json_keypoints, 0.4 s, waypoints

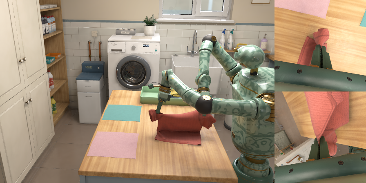R 360 58 137, 0 64 -77, -1 -77 -64, 2. L 624 55 146, 24 16 -96, 1 -99 -16, 3. Base. Camera 664 1394 778, 6 -93 -36, -100 -7 1
{"right": {"points": [359.9, -18.8, 229.4, 360.4, 66.8, 144.5, 360.2, 49.5, 130.1]}, "left": {"points": [594.8, 36.1, 260.6, 624.1, 43.7, 143.9, 623.9, 66.1, 147.5]}, "base": [0.0, 0.0, 0.000]}

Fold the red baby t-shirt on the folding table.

{"right": {"points": [360.0, -18.5, 229.2, 360.4, 66.2, 143.6, 360.2, 50.9, 130.7]}, "left": {"points": [594.9, 36.5, 260.4, 624.3, 44.6, 143.8, 624.0, 66.1, 147.3]}, "base": [0.0, -22.6, 0.000]}
